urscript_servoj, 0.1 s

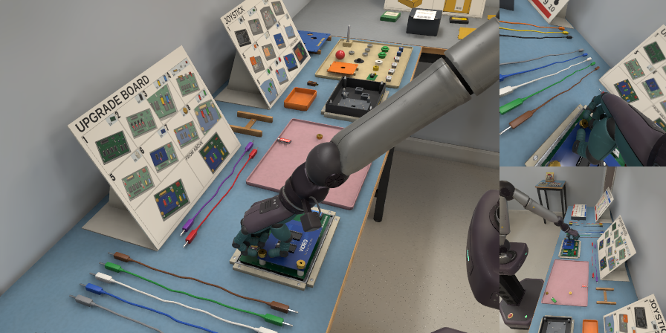R joints -44 27 -17 106 -4 13 18, 521 254 27, -1 -1 -100, 96 28 -1, 10, tips 18 29 106, 18 65 108, 6 44 74, -10 40 65, -21 40 58. Torso joints 597. Base. Camera 276 859 693, 33 -75 -57, -92 -39 -3
servoj([-0.7728, 0.4632, -0.3047, 1.8477, -0.0684, 0.2325, 0.3134])
rq_move(228)
set_thumb([0.018, 0.029, 0.106])
set_index([0.018, 0.065, 0.108])
set_middle([0.006, 0.044, 0.074])
set_ring([-0.010, 0.040, 0.065])
set_little([-0.021, 0.040, 0.058])
set_torso([0.597])
set_base([0.000, 0.000, 0.0000])

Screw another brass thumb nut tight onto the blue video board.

servoj([-0.3136, 0.4557, 0.1601, 1.8340, 0.0991, 0.2231, -0.2506])
set_thumb([0.017, 0.029, 0.106])
set_middle([0.006, 0.044, 0.075])
set_ring([-0.010, 0.040, 0.066])
set_little([-0.022, 0.040, 0.059])
set_base([0.000, 0.000, 0.0001])
